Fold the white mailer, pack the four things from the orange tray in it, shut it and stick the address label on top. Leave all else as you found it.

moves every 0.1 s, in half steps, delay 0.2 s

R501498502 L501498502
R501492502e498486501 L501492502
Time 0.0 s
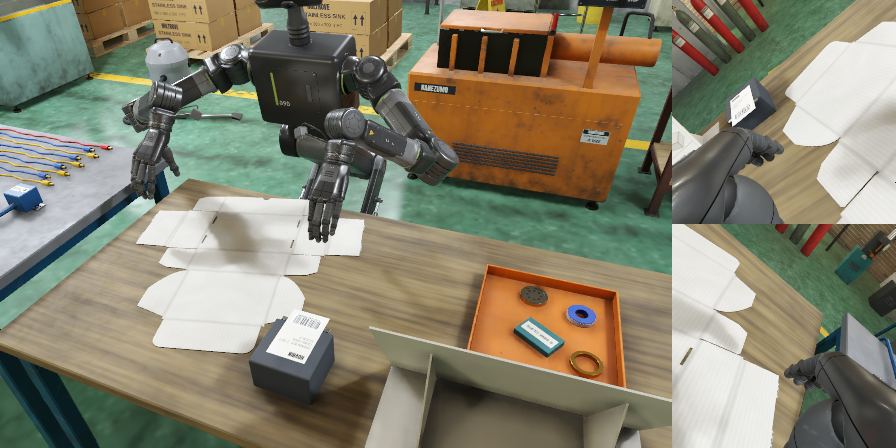C536 R381666529500600500464500407096t515488623i521606624m504606625r487607622l472604602e345650609 L488665480500600500536500593096t515512623i521394624m504394625r487393622l472396602e558657532

R501478502498500501500e495464509 L502478504498500501500e495488504
R500460504e495440513 L500460504e490474508
R500446504e499428513 L500448504e489462509
R502440504e500426511 L501440502e488454507
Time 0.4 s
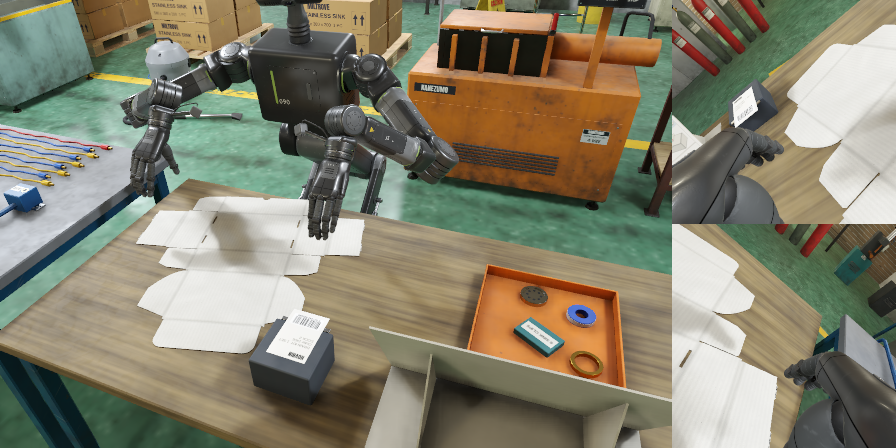C536 R381661529500600499464499407096t515488623i521606624m504606625r487607622l472604602e344643610 L488660480500600499537501593096t515512623i521394624m504394625r487393622l472396602e557654533

R501448502e501434508 L501446502e490456506
R500458500e504444509 L500458500e493460509
R500460500e504446509 L500460500e496460510
R501456502e504444509 L501456502e493458509
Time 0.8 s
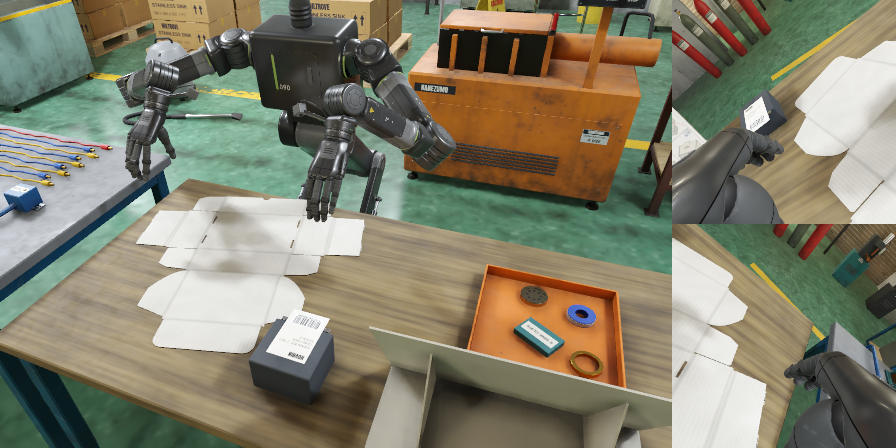C536 R381650529500600499464499407096t515488623i521606624m504606625r487607622l472604602e345629612 L488649480500600499536500593096t515512623i521394624m504394625r487393622l472396602e555644534

R499456503e504446509 L501456502e493460509
R501456502e503446507 L501458502e493460509
R501460502e503446507 L501460502e493460509
R500466500e503448507 L500466500e493464509
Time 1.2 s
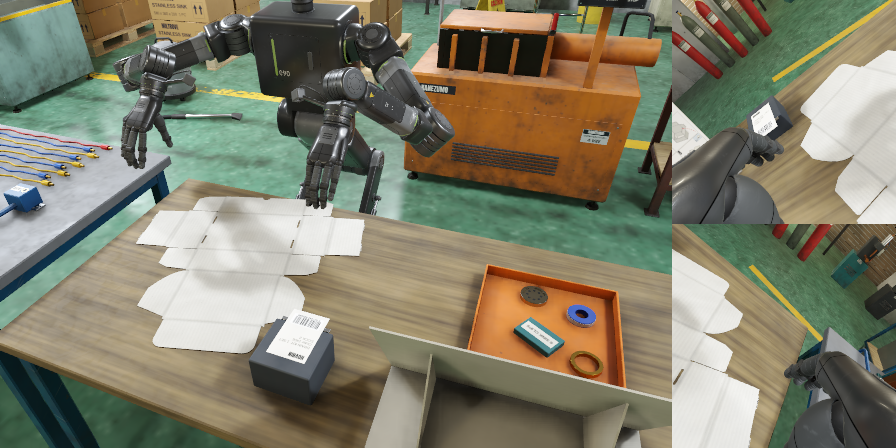C536 R381641529500600500464499407096t515488623i521606624m504606625r487607622l472604602e346617614 L488640480500600499537501593096t515512623i521394624m504394625r487393622l472396602e554636536

R500476500e503458507 L498476501500500500500e493472509
R500490500502500499500e502478504 Le494490507
R499500503e500494500 L501498502
R501500502500500500500
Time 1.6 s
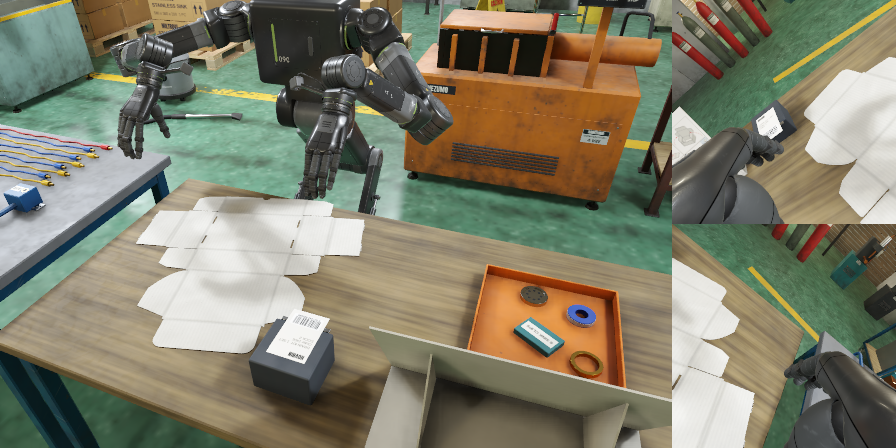C536 R381637528500600500464500407096t515488623i521606624m504606625r487607622l472604602e346608615 L488636480500600500536500593096t515512623i521394624m504394625r487393622l472396602e553630538

L501494502500500500500
hold
hold
L496496502498502501500
